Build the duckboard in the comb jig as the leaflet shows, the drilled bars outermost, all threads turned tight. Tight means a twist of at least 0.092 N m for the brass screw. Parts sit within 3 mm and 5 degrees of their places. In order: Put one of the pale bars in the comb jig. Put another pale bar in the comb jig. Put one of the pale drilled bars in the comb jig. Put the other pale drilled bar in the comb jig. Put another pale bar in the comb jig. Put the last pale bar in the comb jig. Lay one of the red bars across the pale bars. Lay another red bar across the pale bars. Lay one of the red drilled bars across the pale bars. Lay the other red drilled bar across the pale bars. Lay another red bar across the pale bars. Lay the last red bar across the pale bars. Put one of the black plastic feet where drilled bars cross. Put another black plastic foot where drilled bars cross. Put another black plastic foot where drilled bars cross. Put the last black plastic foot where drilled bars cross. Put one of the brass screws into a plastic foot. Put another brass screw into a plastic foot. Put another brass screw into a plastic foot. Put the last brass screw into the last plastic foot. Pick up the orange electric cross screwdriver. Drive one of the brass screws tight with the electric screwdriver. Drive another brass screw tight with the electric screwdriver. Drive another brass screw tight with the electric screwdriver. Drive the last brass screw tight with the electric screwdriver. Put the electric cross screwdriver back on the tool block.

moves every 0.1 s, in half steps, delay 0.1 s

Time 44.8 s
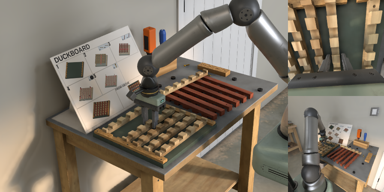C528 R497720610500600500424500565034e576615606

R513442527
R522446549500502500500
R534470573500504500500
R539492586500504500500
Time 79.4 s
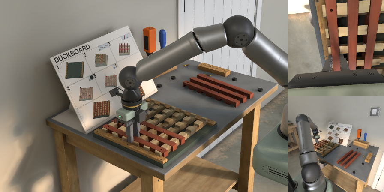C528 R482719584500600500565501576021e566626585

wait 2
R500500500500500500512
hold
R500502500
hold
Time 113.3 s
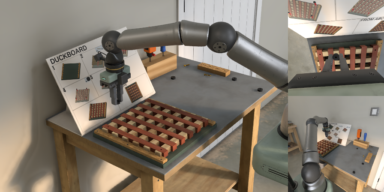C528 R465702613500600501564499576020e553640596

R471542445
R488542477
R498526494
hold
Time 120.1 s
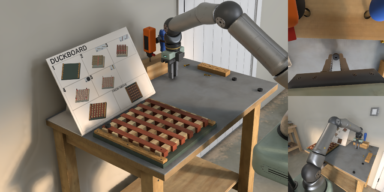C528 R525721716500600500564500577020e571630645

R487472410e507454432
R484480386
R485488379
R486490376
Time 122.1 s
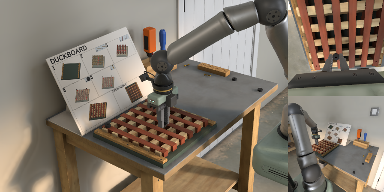C528 R508708583500600500564500576020e589609583

R486496391
R490506422
R493516457
R497514482
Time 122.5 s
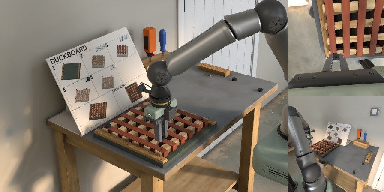C528 R505709565500600500564500576020e586612577

hold
hold
hold
R500512500
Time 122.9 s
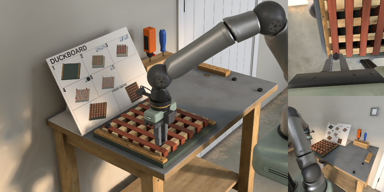C528 R505710564500600500564500577020e586613576

R501524502
R498524501
R500518500
R500516500
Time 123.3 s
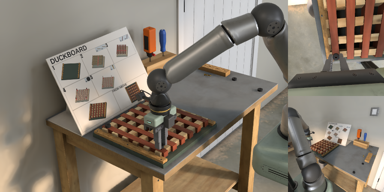C528 R505715564500600500564500577020e585614576

R500512500
R500506500
hold
hold
R500500500500500500512
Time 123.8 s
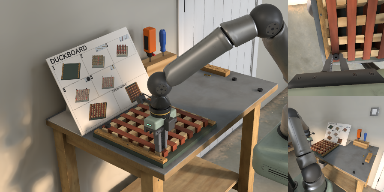C528 R505716564500600500564500577020e584614575

hold
hold
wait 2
R500498500
R501486502500500500503
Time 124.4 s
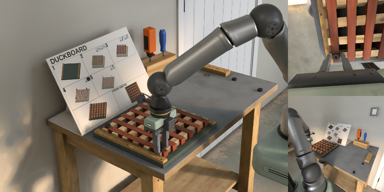C528 R505716564500600500564500577032e584614575

R504466505
R521462524
R551474555
R574490582
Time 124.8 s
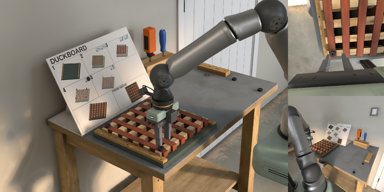C528 R511710571500600500564500577035e591609580

R585500591e562458546
R586504594
R588506594
R588506594
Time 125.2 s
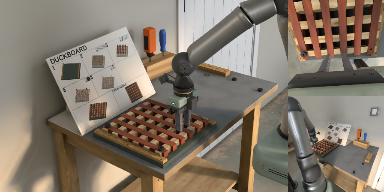C528 R530710591499600499564501577035e605600592

R587504592
R586504594
R586506594
R586506594
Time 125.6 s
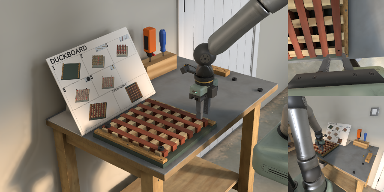C528 R549712612499600499564501577035e619596604

R588504594
R588504594
R586506594e564502534
R587506596
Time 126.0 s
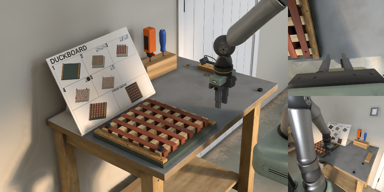C528 R569713632499600499564501577035e635595612

R587504596
R586504594
R586504594
R587504596e523504508
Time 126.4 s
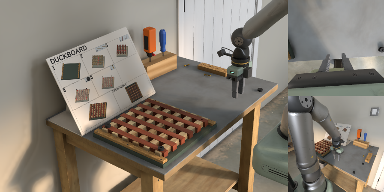C528 R588714653499600499564501577035e646596615

R588504598e507502508
R581504592e490500506
R573504583e475498508
R562504572e486500519
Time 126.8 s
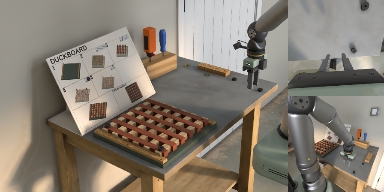C528 R606715672499600499564502577035e645597617

R545512553e507506532
R527520534e515510537
R512514519
hold
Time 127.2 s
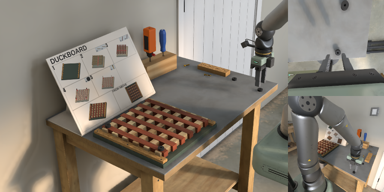C528 R613719680499600499564501577035e648598624

hold
hold
R501512502
R501524502
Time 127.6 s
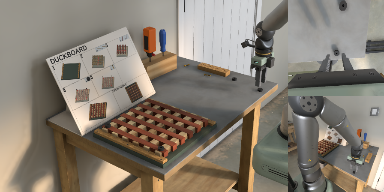C528 R613719680500600500564500577035e649599625

R501524502
R501522502
R502520499
R500516500
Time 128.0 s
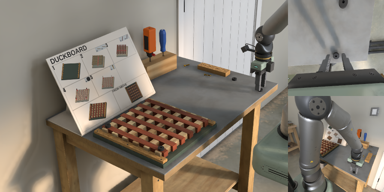C528 R613725680500600500564500577035e651600631

R500508500
hold
hold
R500500500500500500466
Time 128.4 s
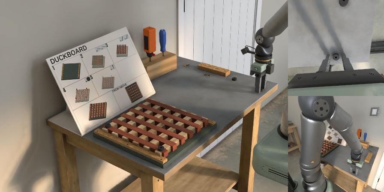C528 R613726680500600500564500577035e651601632

hold
hold
hold
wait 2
R497478499
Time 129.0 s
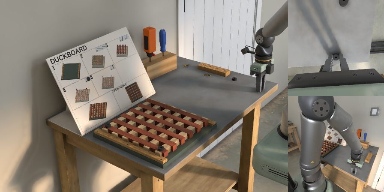C528 R613726680500600500564500577020e651601632

R493458494
R477462475
R457476457
R446482447e480490461
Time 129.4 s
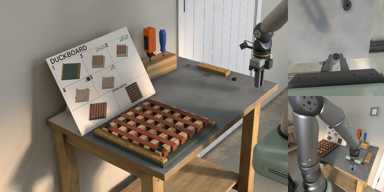C528 R606718674500600500564500577020e644597620

R436484433e510498477
R424486421e515500483
R413486414
R412486411
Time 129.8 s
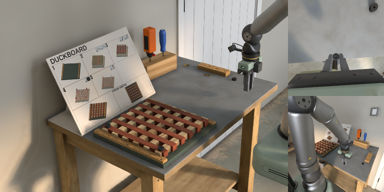C528 R592715659500600500564499577020e644596616

R411484409
R411486409
R409486410
R409486410
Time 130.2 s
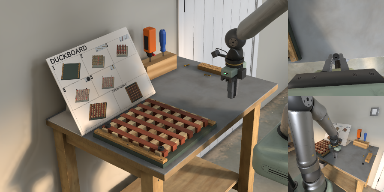C528 R572712639500600500564499577020e637596613

R408484408
R411486409
R412486413
R417488417
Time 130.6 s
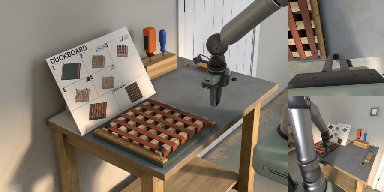C528 R551709617500600500564500577020e624596607

R439500441
R464514465
R485512485
hold
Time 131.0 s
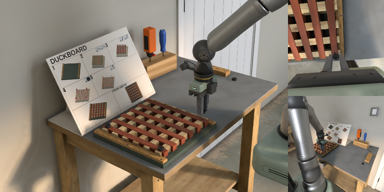C528 R544710610500600500564500577020e616597602

R500500500
hold
hold
R500510500
R500522500e483504485
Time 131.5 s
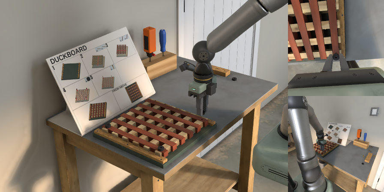C528 R544711610500600500564500577020e615597602

R500524500
R499520498
R500516500
R500512500
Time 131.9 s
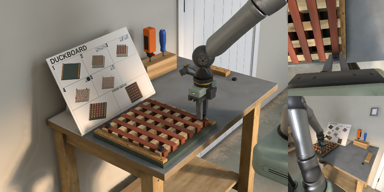C528 R544716610500600500564500577020e611598599

R500506500
hold
hold
R500502500500500500512
hold
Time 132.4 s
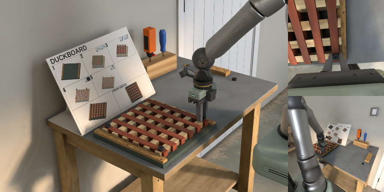C528 R544716610500600500564500577020e611598599

R500500500
hold
hold
hold
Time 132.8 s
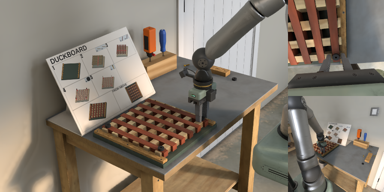C528 R544717610500600500564500577032e611598599

R501490502500500500503
R500470504
R509462522
R528474558
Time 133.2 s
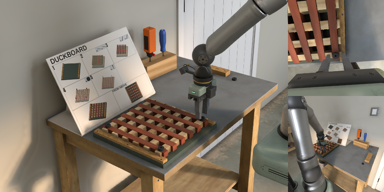C528 R545711612500600500564500577035e615597601

R543488588
R551500604
R553506608
R554508610
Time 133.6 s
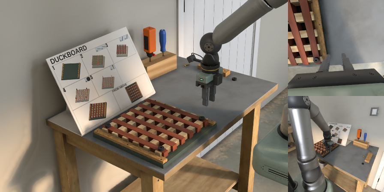C528 R557711637500600499564501577035e621596607

R552508611
R552508611
R552508611
R552506611
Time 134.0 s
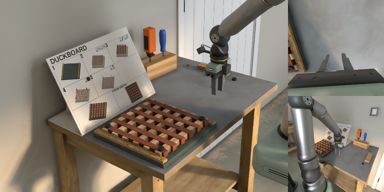C528 R568712661500600499564501577035e618597610

R553508610e444512516
R554508612
R552508611
R552508611
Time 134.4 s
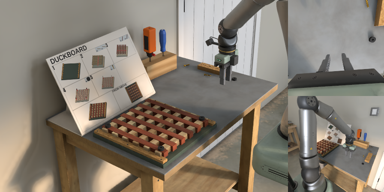C528 R579714683500600499564501577035e605600617

R551508609
R550506603
R541510585
R526520552
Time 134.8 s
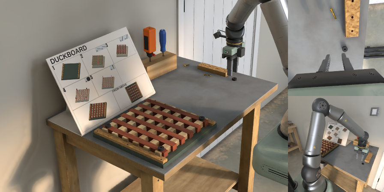C528 R589716705500600499564501577035e597606631

R512522525
R504512509
hold
hold
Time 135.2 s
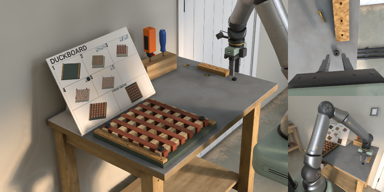C528 R591719708500600500564500577035e595608634

R500510500e489506500
R502522499
R502526499
R503522501
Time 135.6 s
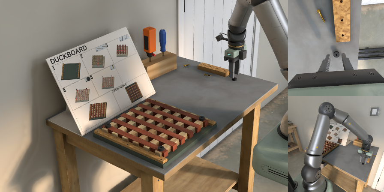C528 R591722708500600500564500577035e593610636

R500518500
R500516500
hold
hold
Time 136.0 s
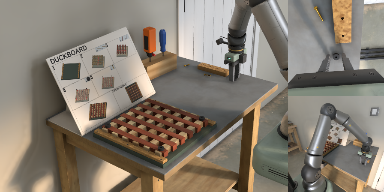C528 R591726708500600500564500577035e592611637

R500500500
R500500500500500500465
hold
hold
hold
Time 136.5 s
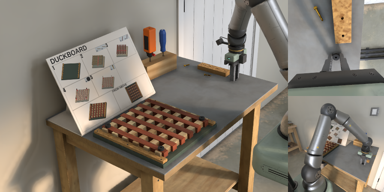C528 R591726708500600500564500577020e592611637

hold
hold
R499480498
R491460493
R459458474
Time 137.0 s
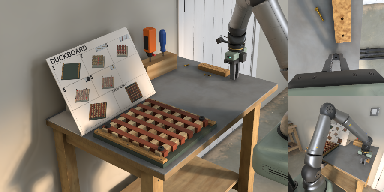C528 R591721708500600500564500577020e594609635

R425468453
R407478441
R398484436e483494448
R395488433e478500451
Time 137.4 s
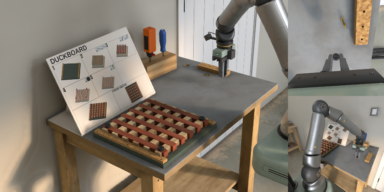C528 R571716696500600500564500577020e592606624

R395490433
R396488435
R396488435
R395488433
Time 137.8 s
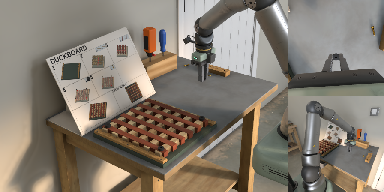C528 R548713681500600500564500577020e588607615

R395488433e468514463
R396488435e463520463
R396490435
R396490435
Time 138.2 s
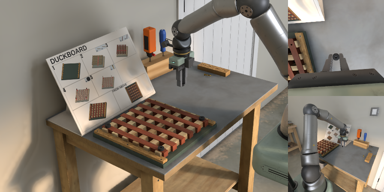C528 R525710666500600500564500576020e580612607

R397488434
R400488435
R409492440
R436506459e465530482
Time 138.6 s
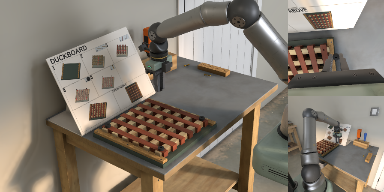C528 R503708652500600500564500577020e571618602

R463516478
R484512492
hold
hold
